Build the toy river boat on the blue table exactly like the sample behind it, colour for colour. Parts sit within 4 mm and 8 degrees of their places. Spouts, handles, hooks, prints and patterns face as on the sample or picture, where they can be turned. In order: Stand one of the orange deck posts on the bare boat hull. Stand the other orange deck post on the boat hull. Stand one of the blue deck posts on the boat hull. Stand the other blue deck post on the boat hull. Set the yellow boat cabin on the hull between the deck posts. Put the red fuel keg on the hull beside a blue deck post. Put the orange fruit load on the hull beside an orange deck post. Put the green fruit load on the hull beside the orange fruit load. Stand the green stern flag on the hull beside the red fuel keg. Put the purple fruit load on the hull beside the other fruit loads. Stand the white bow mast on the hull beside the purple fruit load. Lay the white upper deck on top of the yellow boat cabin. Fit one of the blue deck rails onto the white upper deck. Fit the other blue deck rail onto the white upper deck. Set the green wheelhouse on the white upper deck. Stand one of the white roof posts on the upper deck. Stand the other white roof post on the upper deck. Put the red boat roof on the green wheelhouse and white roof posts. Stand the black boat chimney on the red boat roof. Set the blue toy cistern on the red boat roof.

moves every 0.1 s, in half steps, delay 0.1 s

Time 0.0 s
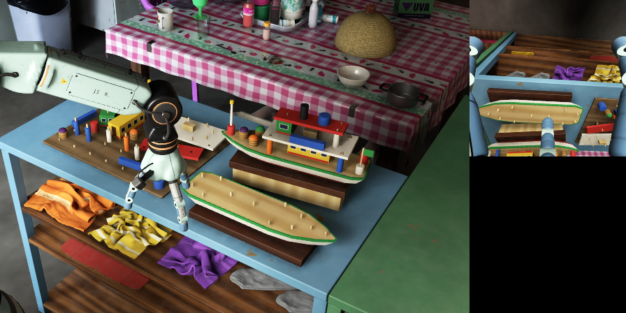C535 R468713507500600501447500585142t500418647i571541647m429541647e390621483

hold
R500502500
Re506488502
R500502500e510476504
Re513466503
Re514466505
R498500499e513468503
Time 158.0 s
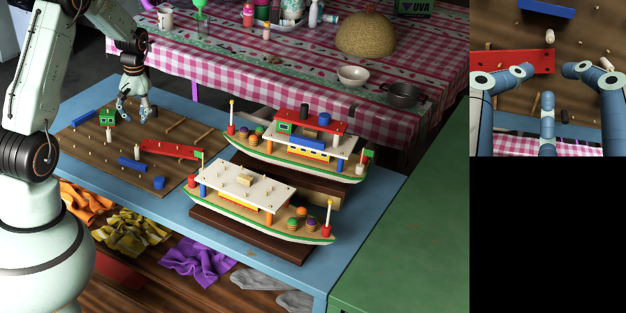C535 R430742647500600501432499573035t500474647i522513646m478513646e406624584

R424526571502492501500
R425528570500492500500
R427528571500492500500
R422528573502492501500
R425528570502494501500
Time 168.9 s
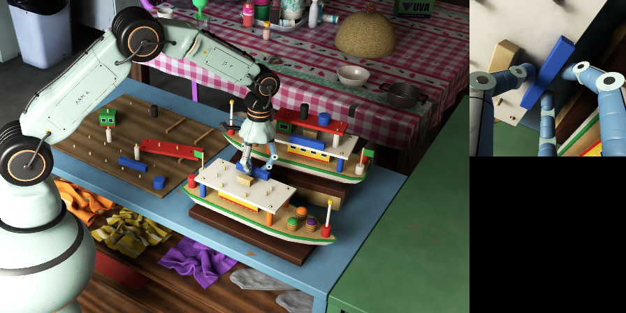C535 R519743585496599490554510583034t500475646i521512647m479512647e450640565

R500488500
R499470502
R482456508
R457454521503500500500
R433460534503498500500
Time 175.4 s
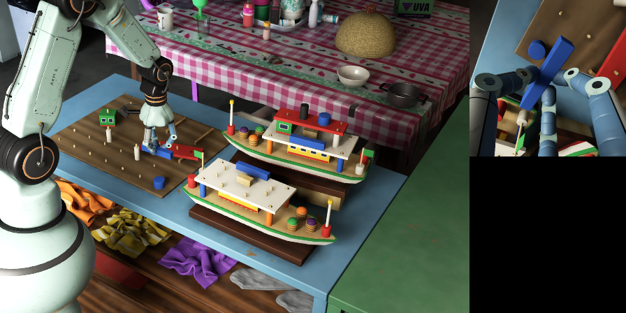C535 R453745610498600499549501587015t500481647i510508646m488509645e414619570

R571456440497502500500
R573458439496504499500
R574462437494504500500
R575468436i496494497m502496499
R577476434497502500500
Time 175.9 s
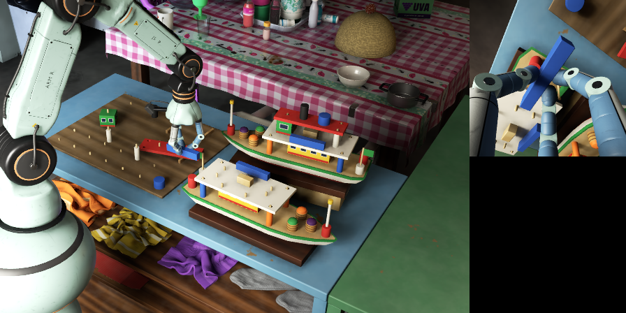C535 R473734593497600497551504586015t500481647i510508646m488509645e417617561

R578488433497504500500
R579498431497504500500
R579506434497502500500
R575510436496502499500
R567512442
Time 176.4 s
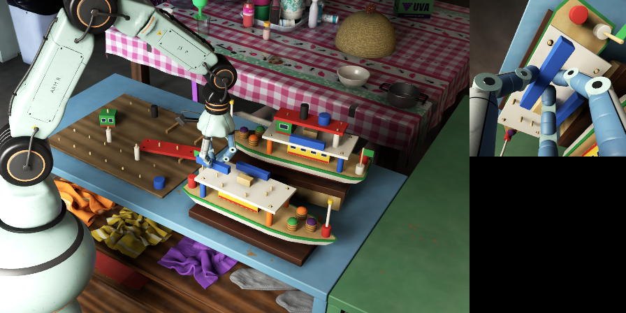C535 R494732575496600496553506585015t500481647i509508646m488508645e427620556

R555512453498502499500
R539516468498502499500
R524518479
R512512489
hold
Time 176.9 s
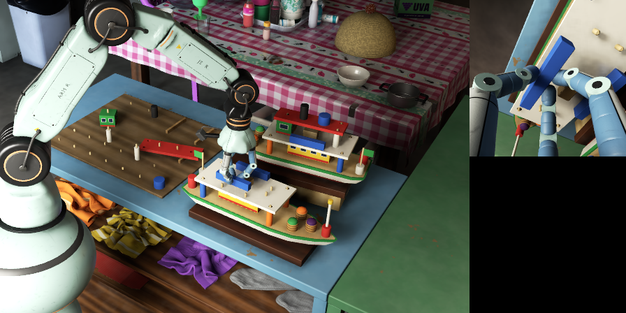C535 R506736565496600495554507584015t500481647i509508646m488508645e437626553

hold
hold
Ri497495498m503497498
R500504500504500498500
R498508499505498497500
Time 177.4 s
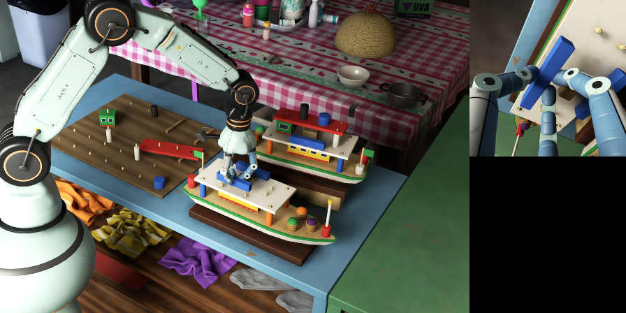C535 R506737565497600495554506584015t500481647i509508646m489508645e438626553

R498508499
R497506500
R499506502
R500506500
R500508500
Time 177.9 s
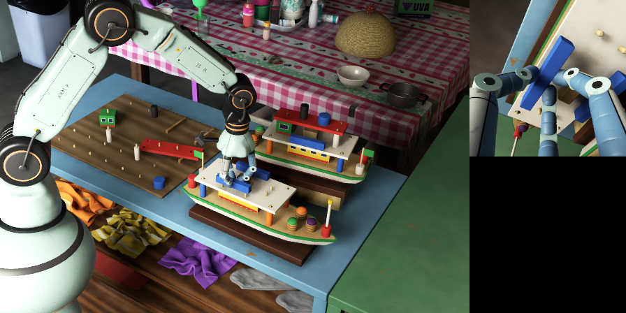C535 R506738565498600497554504584014t500481647i510508646m489509645e438626553

R500510500
R500510500
R500510500
R500510500
R500508500
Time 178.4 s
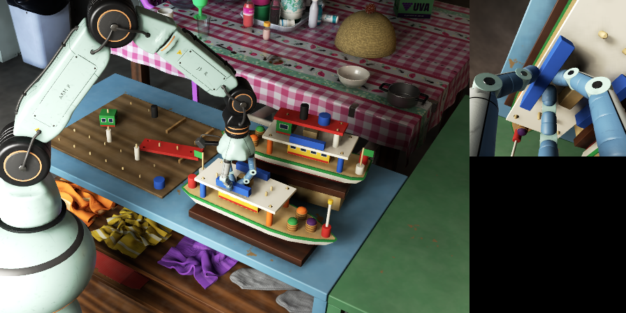C535 R506741565498600497554504584014t500481647i510508646m489509645e439627553

R500508500
R500510500
hold
hold
R500500500
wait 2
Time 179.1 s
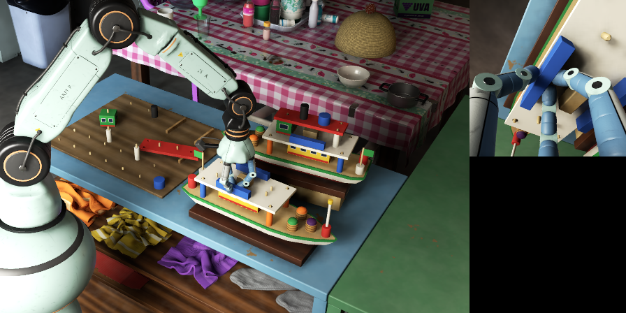C535 R506743565498600497554504584015t500481647i509509646m489509645e440627554

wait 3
Rt500503499i498497499m501498500
Rt500501500i499500500m501500500
Rt500498500i502501500m498501500
Rt500496500i504502500m496502500
Rt500493499i511504500m492503500
Ri511504500m492503501
Rt500499500i508502501m494502501
Rm496501501
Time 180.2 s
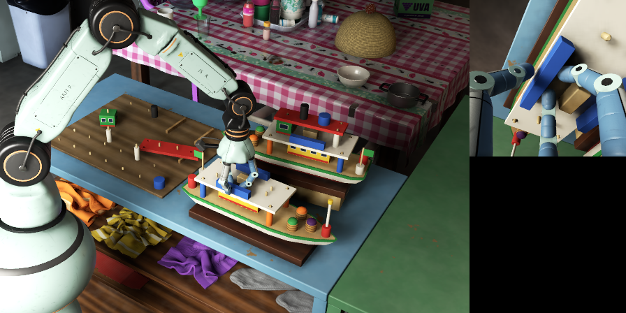C535 R506743565498600497554504584031t500474646i519513646m482512645e440627554

R499488502m498500501
R497468503
R486456519503500500500t500488500i511506500m489506501
R463456545t500483500i515508500m484509500
R445468566t500485500m486508500
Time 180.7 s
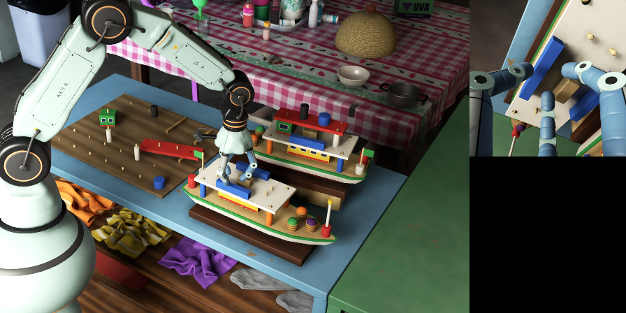C535 R503736568499600498554503584043t500470647i525515647m475515647e436625553

R434480578
R433486582
R432488584
R430490585
R429494587503500500500
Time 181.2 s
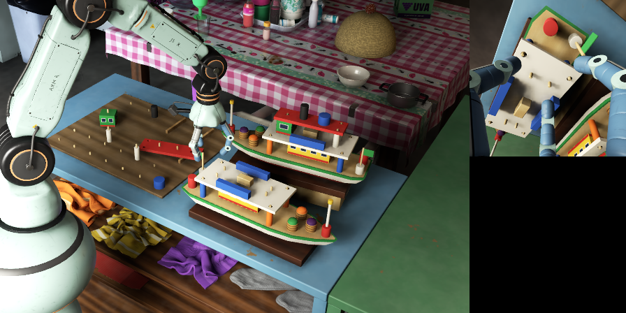C535 R485731590499600497554503584067t500458647i536521647m464521647e424619559

R430498585
R430506582
R432512584
R430516585502498501500
R432520584
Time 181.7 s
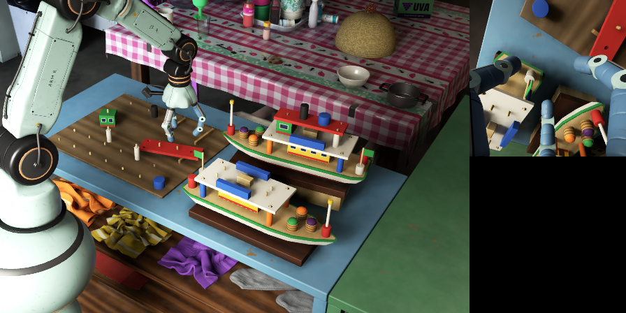C535 R465732613499600498554502584067t500458647i536521647m464521647e416618566

R432522584
R433522585503500500500
R432522584
R432522584
R433524582
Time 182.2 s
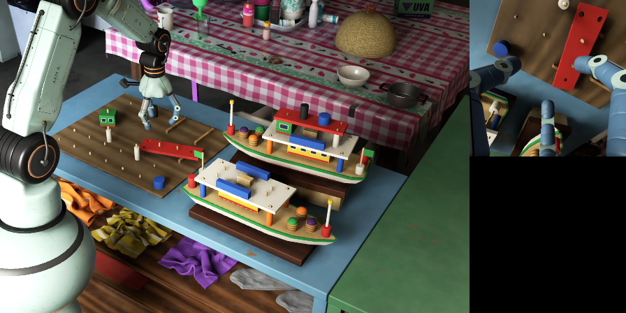C535 R446738636500600499553501585067t500458647i536521647m464521647e412622577

R433524582
R433526582504500501500
R432526584
R433526582
R434528581503498500500
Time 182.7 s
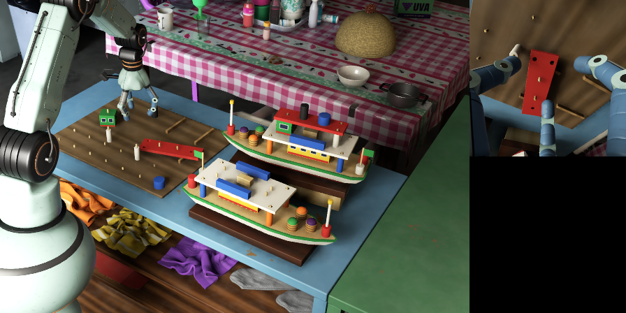C535 R427744659499600500553501585067t500458647i536521647m464521647e407629592

R434528581
R433528582
R431530581
R438530573
R447528566503500500500
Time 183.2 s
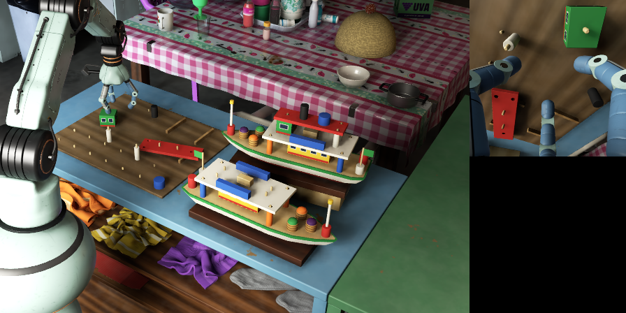C535 R408752681500600500553500585067t500458647i536521647m464521647e400643607

R458524554
R468518539
R479512524
hold
hold
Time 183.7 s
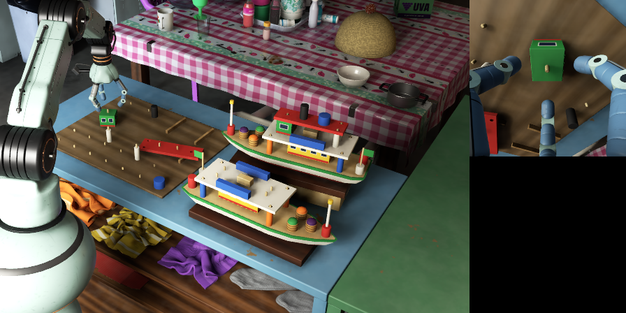C535 R399757693500600501553500585067t500458647i536521647m464521647e394654616

hold
R502500501
R500502500
R498516499
R496532499
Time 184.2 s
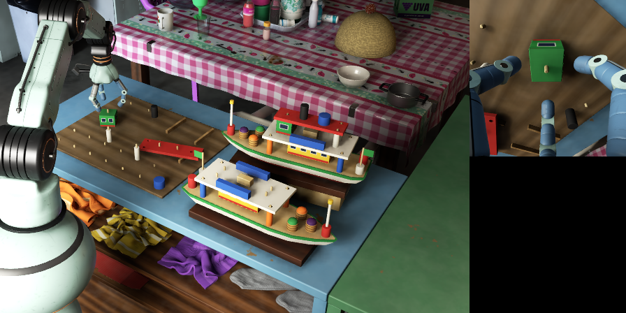C535 R399758693500600501553499585067t500458647i536521647m464521647e394654616

R497538497
R498536499
R500532500
R500526500
R500518500
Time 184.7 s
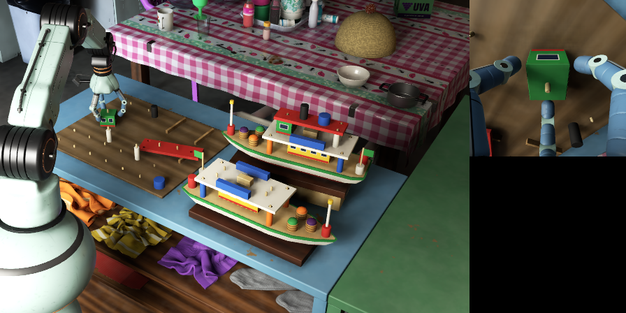C535 R399767692500600501553499585067t500458647i536521647m464521647e394658618

R500512500
hold
hold
Rt500505500i495497500m504497500
hold
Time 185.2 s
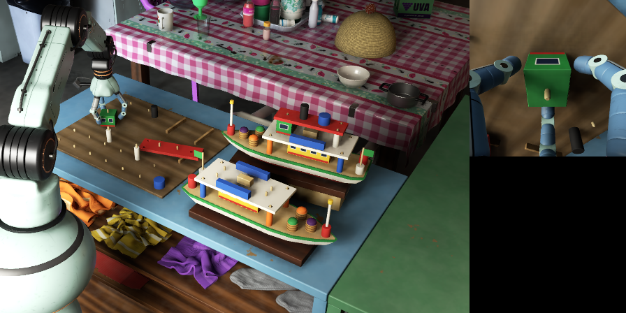C535 R399769692500600501553499585067t500458647i536521647m464521647e394660619

Rt500505500m504497500
Rt500506500i495497500m505497500
Rt500506500i495497500m505497500
Rt500506500i495497500m505497500
Rt500503499i497498499m503498499
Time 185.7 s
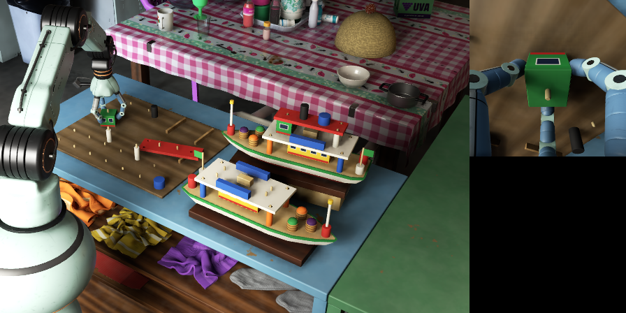C535 R399769692500600501553499585053t500466647i530517647m470517647e394660619

Rt500507498i491495497m508495497
Rt500511496i486491494m514492495
Rt500512496i485491494m514492495
hold
hold
R504482495i487490495
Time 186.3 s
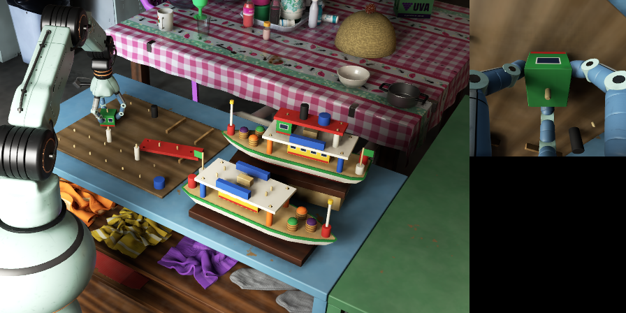C535 R399769692500600501553499585049t500468646i528517646m472516646e394660619

R512462486500498500500
R532454467500494500500
R552454447500488500500
R564456436500484500500
R569458430499484502500
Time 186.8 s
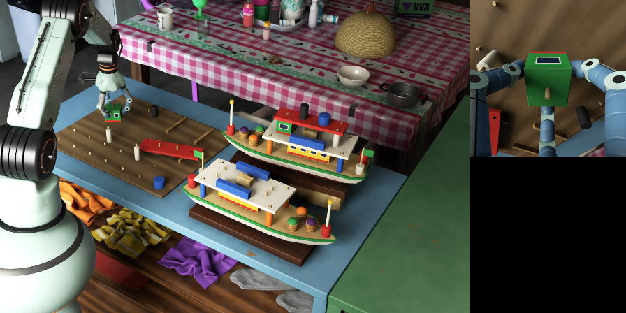C535 R407759684500600502547499588049t500468647i528517646m472516646e398650613

R572460427497484500500
R571462429498484499500
R571462429498484499500
R572462427498484499500i487489495m512494496
R572464427497482500500
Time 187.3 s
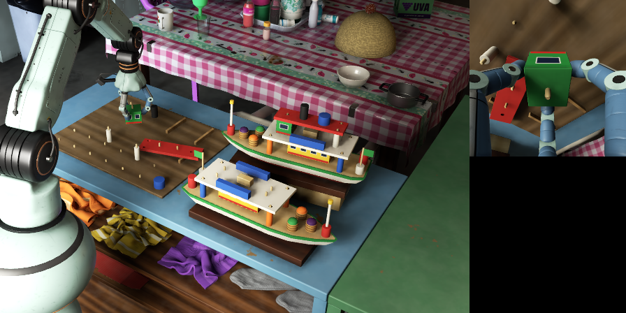C535 R427749664499600502533499594049t500468647i528517646m472516646e406635599

R573464429497482500500
R572464430498484499500
R572464427498484499500
R573466426498484499500
R572468427500484500500
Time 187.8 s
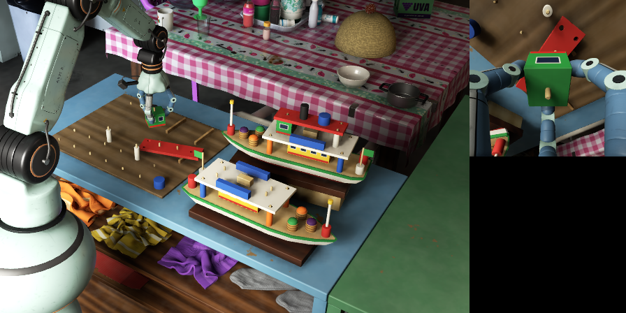C535 R447739644500600501517499599049t500468647i528517646m472516646e412626584

R572468427498484499500
R571466429498484499500
R572468427497482500500
R573468426497482500500
R573470426498484499500i488488495m511493496
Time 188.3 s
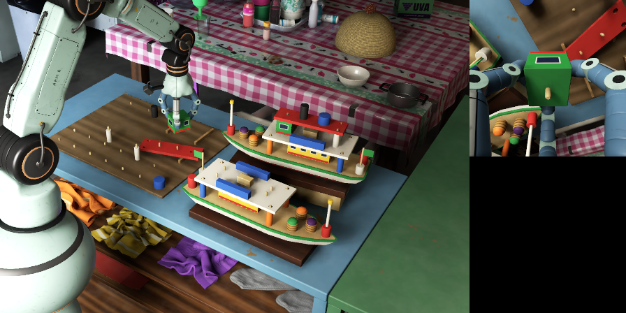C535 R467730624499600501500499600049t500468647i528517646m472516646e417621572

R575472427498484499500
R575478427498482499500
R575486424498482499500
R575496424498484499500
R575502424498484499500
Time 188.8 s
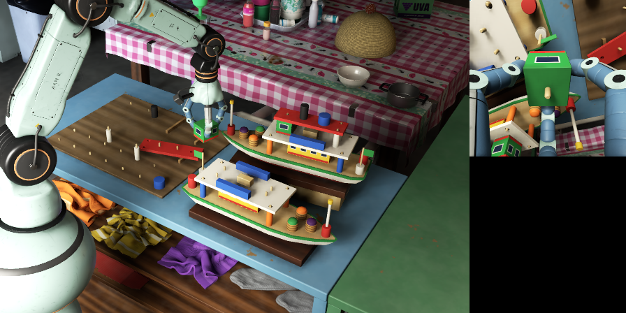C535 R488724603500600501484499599049t500467647i529516646m473516646e422620564

R577506424500482500500
R577508421500482500500
R576508423498482499500
R575508424498482499500
R575510424498482499500
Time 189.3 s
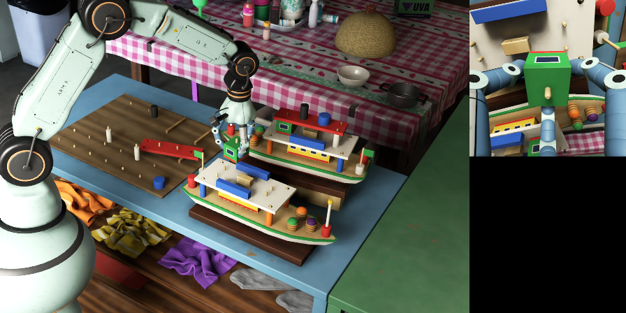C535 R509726582499600501468499595049t500467647i529516646m473516646e434624558

R573514426498484499500
R563518438498486499500i487490495m509493497
R553520448498488499500
R536524462498492499500
R523524477498496499500
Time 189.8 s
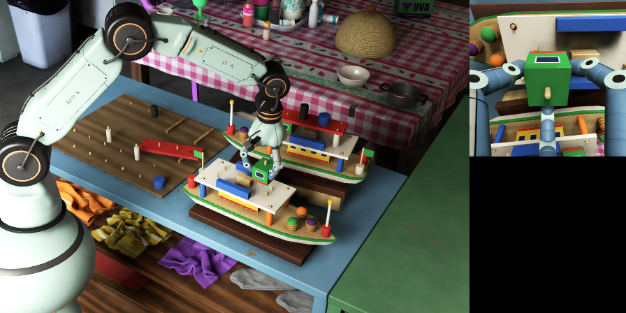C535 R526730565499600500455499589049t500467647i529516646m473516646e447633552

R509514489501498498500
hold
hold
R500500503498500499500
hold
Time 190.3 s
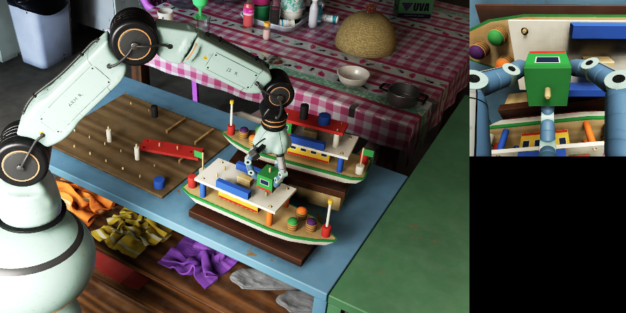C535 R528733563500600501454499589049t500467647i529516646m473516646e450635551

R500500500
hold
R502504501500502500500
R502508504500504500500
R500510503500504500500
R500508500
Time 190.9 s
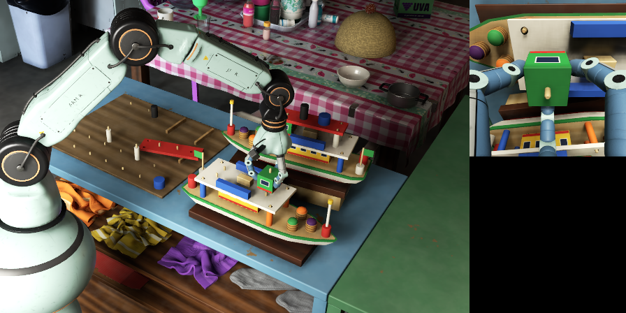C535 R529734563500600500455500589049t500467647i529516646m473516646e450636551

R500508500
R500508500
R500508500
R500510500
R500510500t501512496i487489494m508493497
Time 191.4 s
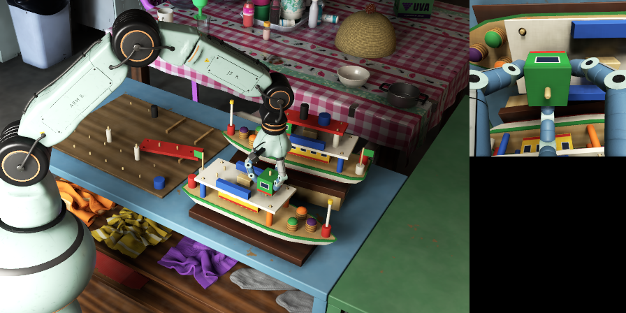C535 R529736563500600500456500590049t500467647i529516646m473516646e451637551

R500508500
R500508500
R500510500
R500510500
R500508500
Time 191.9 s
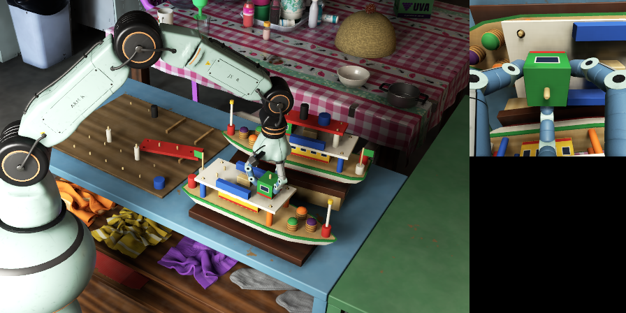C535 R529739563500600500456500590049t500467647i528516646m472515646e452638552

R500504500
R500500500i488489495m508495497
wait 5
Rt501511496i489490496m507495498
Rt500505498i495495498m503498499
Rt500499500i501500500m499500500
Rt500498500i502501500m498501500
Rt500496500i504502500m496502500
Rt500496500m496502500
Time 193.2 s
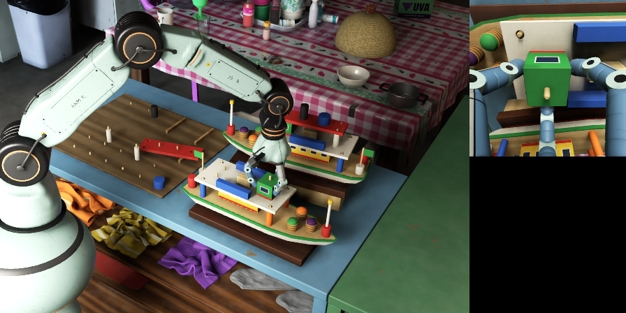C535 R529739563500600500456500590053t500464646i530517646m470516646e452638552

hold
Ri502501500m498502500
Ri501501500
R500484500
R499462502t500502500i498500500m502500500
R484444512t500512500i490495500m510495500
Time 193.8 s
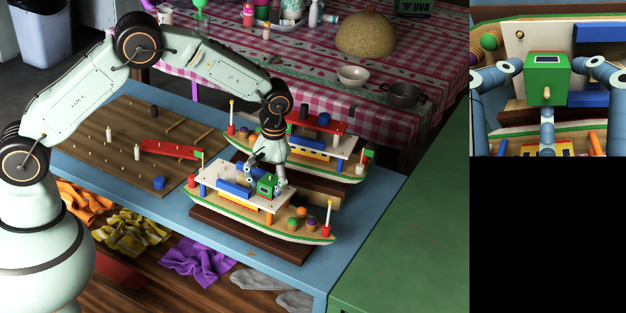C535 R529738563500600500456500590061t500461646i533519646m467519646e452637552

R465436528
R443452546t500512500i490494500m510494500
R427476561t500501500i498499500m502499500
R418494569t500505498i494496498m506497498
R415502569t500504500i496498500m504498500
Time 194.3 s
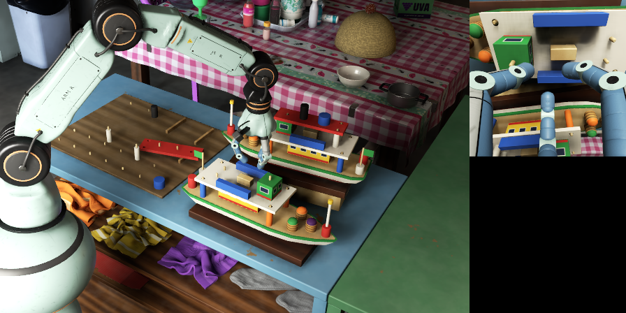C535 R517725573501600500456500590036t500474646i523513646m477513646e440627554

R414506571t500504499i496497499m504498499
R415508569t500499501i501501501m499501501
R418508569t500501500i498499500m501499500
R417508570t500499501i501501501m499500501
R415510569t500502499i498498499m502498499
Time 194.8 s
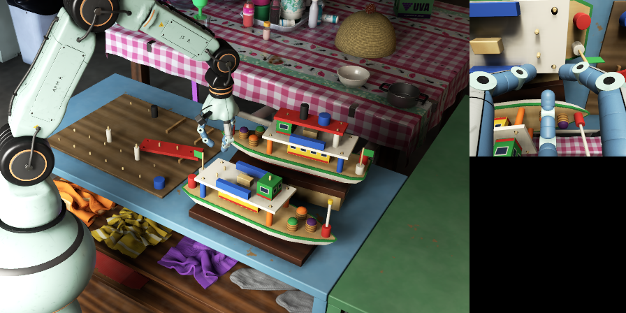C535 R494727592501600500456500590030t500477646i520512646m480512646e426620560

R415510569503500503500t500500501i500500501m500500501
R417514570t500502499i497498499m503498499
R419518567t500506498i492496497m508496497
R416524568t500500501i501501500m500500501
R418526566t500498501i503502501
